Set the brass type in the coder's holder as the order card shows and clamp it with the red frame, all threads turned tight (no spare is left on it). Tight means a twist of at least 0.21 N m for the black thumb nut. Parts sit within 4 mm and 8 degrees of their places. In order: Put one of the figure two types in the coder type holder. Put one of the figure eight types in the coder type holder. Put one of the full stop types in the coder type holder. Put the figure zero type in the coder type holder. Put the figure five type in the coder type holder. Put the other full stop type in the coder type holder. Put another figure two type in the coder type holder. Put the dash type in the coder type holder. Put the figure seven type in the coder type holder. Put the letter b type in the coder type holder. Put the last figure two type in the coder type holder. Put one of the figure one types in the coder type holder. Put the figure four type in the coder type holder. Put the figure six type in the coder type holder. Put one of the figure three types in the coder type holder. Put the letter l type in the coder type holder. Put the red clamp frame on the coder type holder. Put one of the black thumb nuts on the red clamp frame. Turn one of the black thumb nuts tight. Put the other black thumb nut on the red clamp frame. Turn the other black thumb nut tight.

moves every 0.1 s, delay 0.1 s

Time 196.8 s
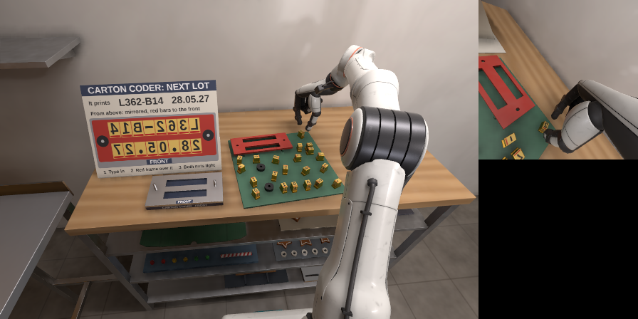C543 R561632443502600497451504587017t529533677i530580678m509562605r486557594l469556587e550558321

R499514498
R499513500
R499511500
R499505500
hold
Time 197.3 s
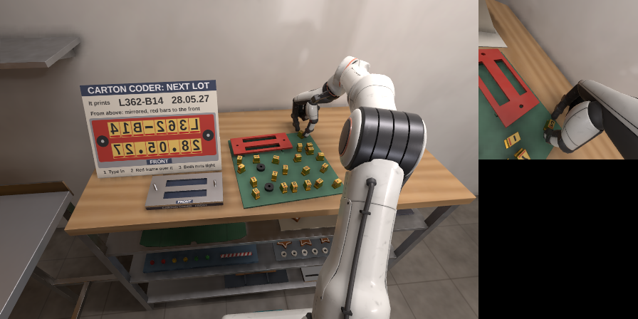C543 R560639443502600497451504587017t529533677i530580678m509562605r486557594l469556587e550559321

hold
hold
Rt500506500i500490496
hold
hold
Rt500506500i500494498
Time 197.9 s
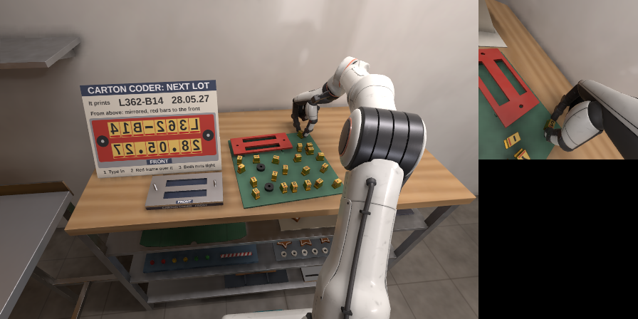C543 R560638444502600497451504587011t529536677i530574676m509562605r486557594l469556587e550559321

Rt499508499i499491497
Rt499511498i498489495
Rt499512497i498487494
Rt501512498i499487494
Rt503512498i500487494
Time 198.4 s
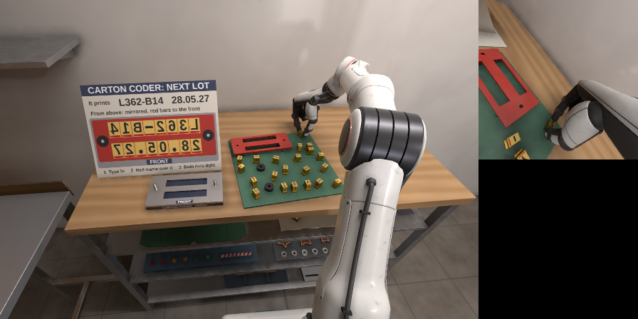C543 R560638444502600497451504587010t528536678i528572675m509562605r486557594l469556587e550559321

hold
hold
R500490499
R499479498
R495465495500501500500
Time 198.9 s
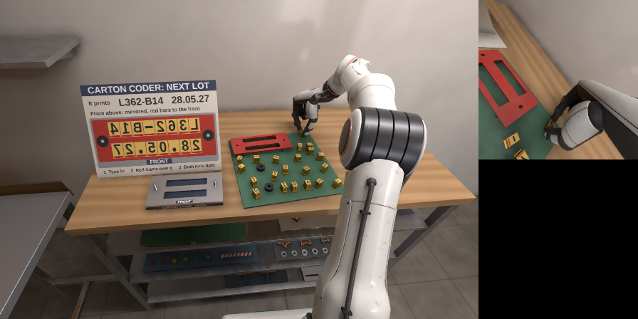C543 R560634443502600497451504587010t530536678i529572675m509562605r486557594l469556587e550558321

R489459490499501500500
R478464482499502500500
R469474474498504499500
R464482470498505499500
R462486468498505499500
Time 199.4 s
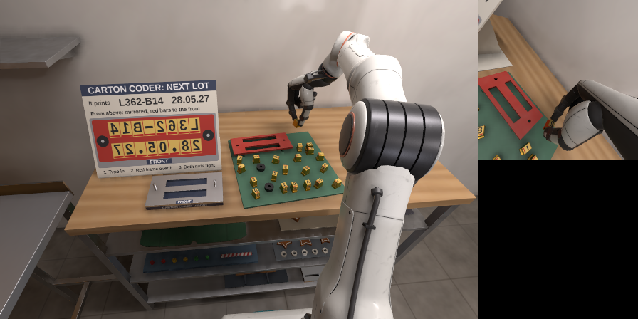C543 R547618433502600495457505590010t530536678i529572675m509562605r486557594l469556587e542547308

R462490467498505499500
R462493468498505499500
R461495467497505499500
R461495467497505499500
R462496468497505500500
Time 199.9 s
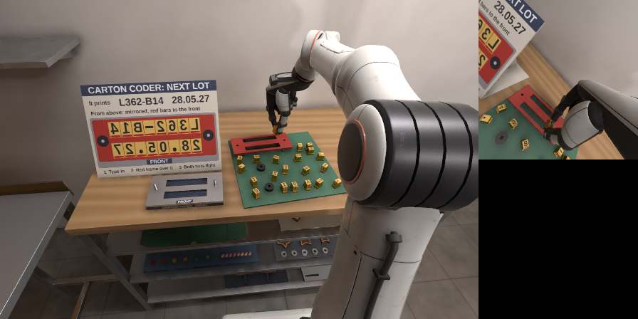C543 R526615415504600491467509594010t530536678i529571675m509562605r486557594l469556587e534538289

R462498468498506500500
R462499468498506499500
R463500468497505499500
R462502467497506500500
R463504468498506500500
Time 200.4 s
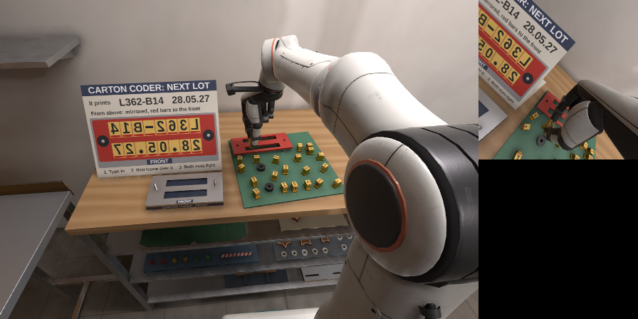C543 R507615400504599488477513596010t530536678i529571675m509562605r486557594l469556587e531535276

R463506468497505500500
R463508468497505500500
R463510468497505500500
R463510468498505500500
R465512470498504500500
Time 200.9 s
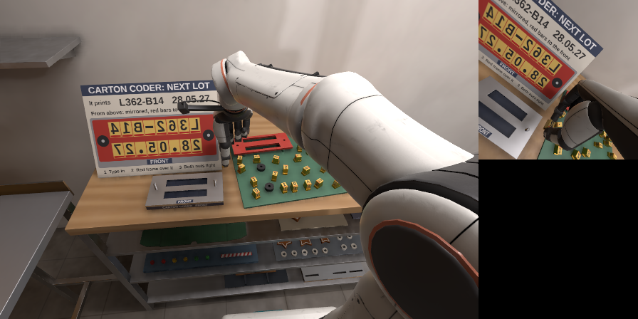C542 R485620382503599484488516598010t530536678i529571675m509562605r486557594l469556587e531534267

R467512472497504501500
R474510478497503501500
R483507484498502501500
R492504492
hold
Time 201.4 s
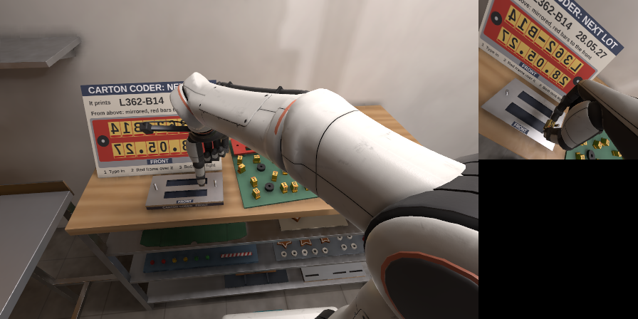C542 R471626370502598481494519598010t530536678i529571675m509562605r486557594l469556587e531534265

R501499500
hold
hold
hold
R502499500
R502499501
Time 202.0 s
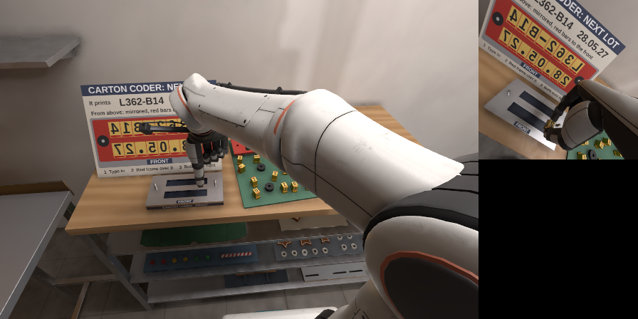C542 R470626370501598481493519598010t530536678i529571675m509562605r486557594l469556587e531534265

hold
R501499500
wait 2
R502505500497498499500
R502511500495496499500
R502510500496497500500
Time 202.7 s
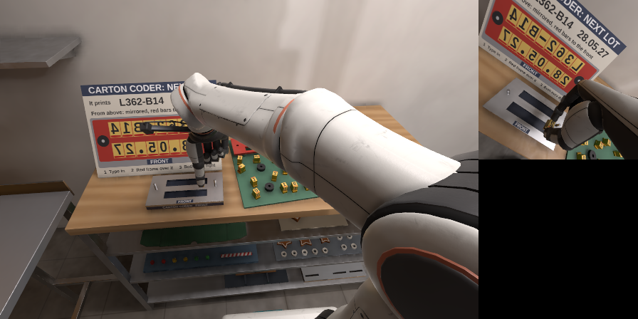C542 R471627370503598478492522597010t530536678i529571675m509562605r486557594l469556587e530534268

R502507499
R501509499
R501513499
R501513499
R501510500
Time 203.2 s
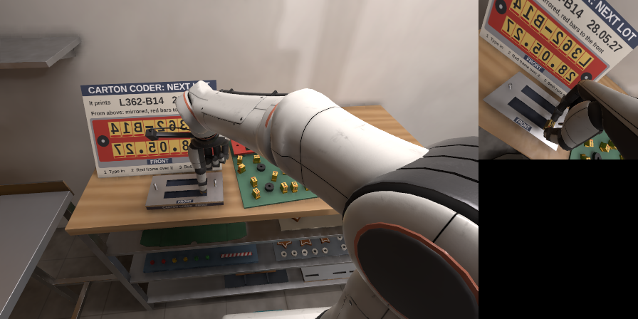C542 R471634370503597476490525596010t530536678i529571675m509562605r486557594l469556587e529534269

R501505500
R501502501
hold
R500499501
R500499500502500501500
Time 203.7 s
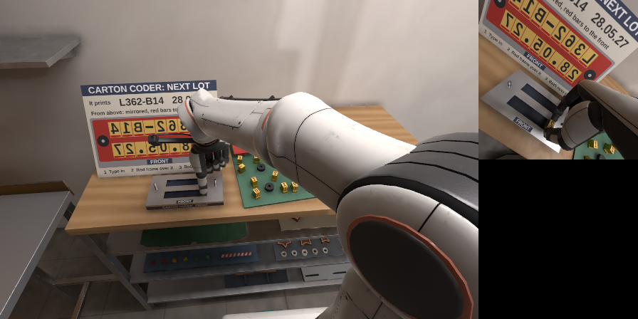C542 R471636370503597476490525596010t530536678i529571675m509562605r486557594l469556587e528534270

R501500498504500501500
R502500497506500500500
R502501496507500500500
R502500496506500501500
R502499497505500501500
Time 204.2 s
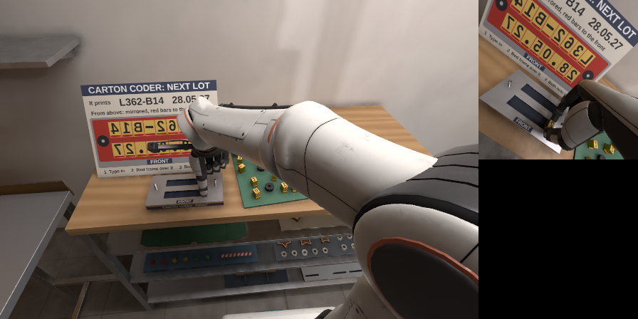C542 R471637370503599484490517598010t530535678i529571675m509562605r486557594l469556587e530534266

hold
hold
hold
Rt502490500i500510503
Rt504486499
